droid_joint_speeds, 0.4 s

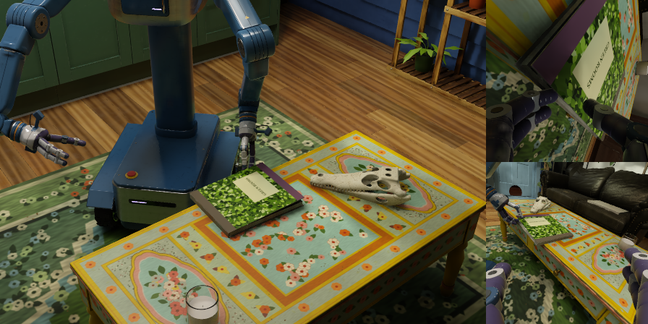R joints 84 11 45 73 -84 -68, 620 -112 216, 2 96 -28, 96 5 26, 126, tips 0 -75 146, 12 74 147, -12 74 147. L joints 73 29 110 -22 85 165, 361 362 39, 75 8 -66, 67 -9 74, 32, tips 0 27 145, 12 -18 144, -12 -26 147. Torso joints 535. Camera 1998 588 1181, -82 -12 -56, -15 99 1

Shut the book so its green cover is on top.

[0.00, 0.00, 0.01, 0.00, 0.00, 0.00, 0.00, 0.000, 0.000, 0.000, 0.000, 0.000, 0.000, 0.000, 0.000, 0.000, -0.03, -0.06, 0.15, 0.05, 0.18, -0.03, 0.71, 0.000, 0.000, 0.000, 0.000, 0.001, -0.002, 0.000, 0.000, 0.000, 0.000]
